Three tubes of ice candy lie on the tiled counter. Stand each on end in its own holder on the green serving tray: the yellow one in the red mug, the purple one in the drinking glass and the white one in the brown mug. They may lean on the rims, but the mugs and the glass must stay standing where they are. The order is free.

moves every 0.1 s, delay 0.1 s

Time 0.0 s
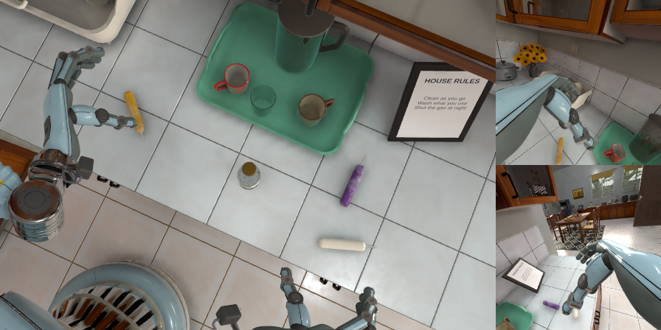C581 R530675230517568572596505473108t516523626i525655627m507655627r489656622l472656603e501651135 L442675311567565535547500412108t516477626i525345627m507345627r489344622l472344603e361648288

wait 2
Lr500512503l500503502
Lr499548501l502530515
Li501500500r500579478l507572508
Lr501577450l509588473
Lr502545454l505562449
Lr501514475l502525456
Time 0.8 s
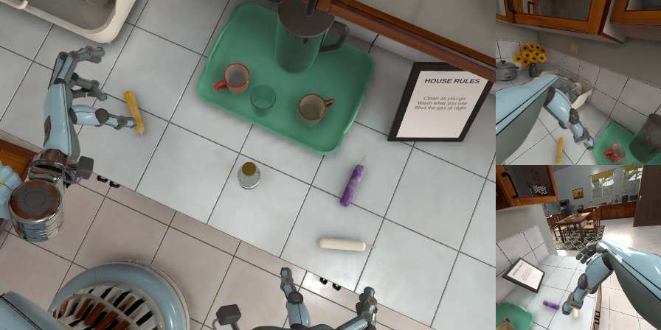C581 R530675230517568572596505473108t516523626i525655627m507655627r489656622l472656603e501651135 L442675311567565535547500412108t516477626i526345627m507345627r489431591l479429600e361648288

Lr501502495l501504480
Lr501501497l502500496
Li500501500m500501500r501501494l501500494
L499501500501501501500t500492501i500512500m500512500
L499502500501504503500t500488500
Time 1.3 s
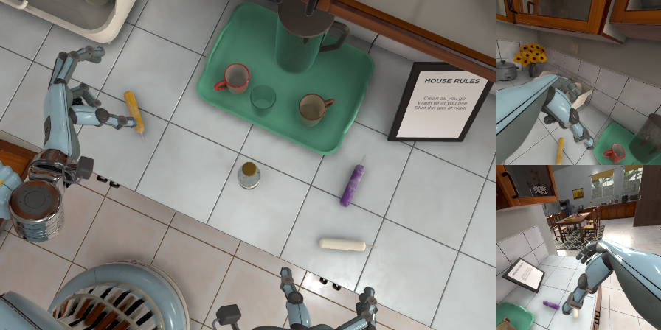C581 R530675230517568572596505473108t516523626i525655627m507655627r489656622l472656603e501651135 L442675311567565535546500411108t516477626i526346627m507345627r491437574l480440565e361648288

L499505501502508507500i500512500m500512500
L499507501503513511500t500489500i500512500m500512500
L499508502503517513500t500491501i500512500m500512500
L500509503502519515500i500512500m500512500
L500512504502520516500t500495499i500511500m500512500
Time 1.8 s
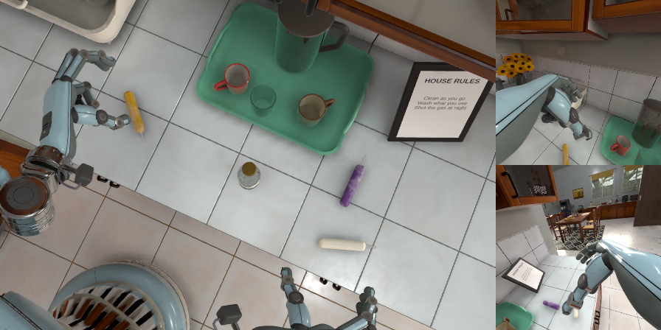C581 R531675230516568572596505473108t516523626i525655627m507655627r489656622l472656603e501652135 L441679312560576524524511403079t516462630i526367627m506367627r491437572l479440563e351652288

L501515505503520515500t500495498i500505500m500505500
L500518505503520515500t500495500i500505500m500505500
L500521506503520515500t500488500i500502500
L500523506504521514500t500498500i500503500
L499526506505521514500t500492501i499507500m500507500r499500497l501500497e479513495
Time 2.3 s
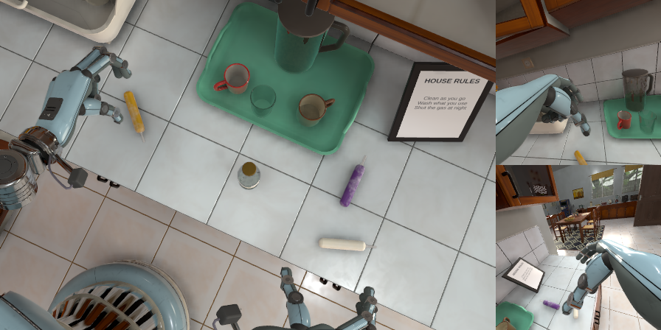C581 R531675230516568572596505473108t516523626i525655627m507655627r489656622l472656603e501652135 L441690314541591508481517403059t516451628i526376627m506376627r491437572l479440563e339660287

L498530506506520514500t500499500i500501500m500501500r499500500l501500500e482511495
L498532505506520513500t500490500i500504500m500505499r500500498l501500498e484512496
L497534504507520513500t500498499i500496500m500496500r500499501l501500502e486512497
L497535503508520513500i500497500
L497536502509521513500t500501500
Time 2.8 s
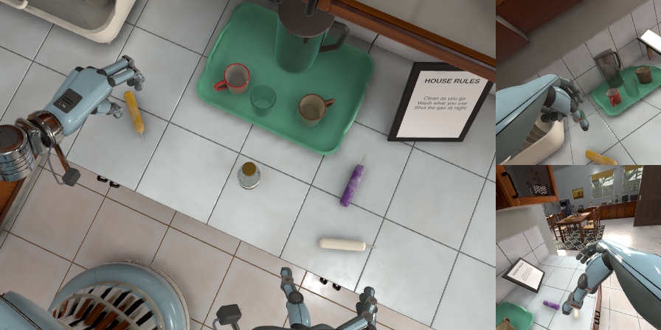C581 R530674230517568572596505473108t516523626i525655627m507655627r489656622l472656603e501651135 L439708317518598509441518422050t516445628i525379627m506379627r491437571l480439562e331666286

L495537500510520512500
L494536497510520511500
L495534495511520511500
L495533494511518510500
L495531493510516509500
